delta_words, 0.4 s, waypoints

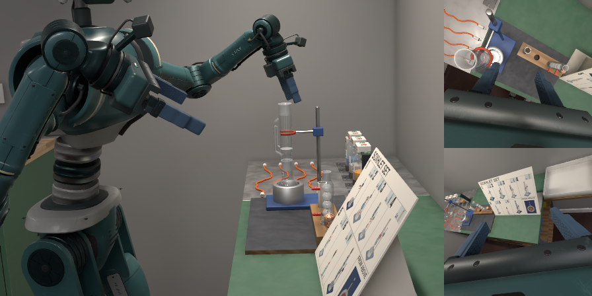R -63 133 941, 76 53 37, 26 27 -93, 110. L 188 223 1726, 32 95 5, 17 0 -98, 64. Base. Camera 580, -1 20 98, 100 6 0

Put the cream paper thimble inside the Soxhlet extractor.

R right 0 tipaway 0 L right 43 down 75 near 38 ccw 2 close 16 B500500500
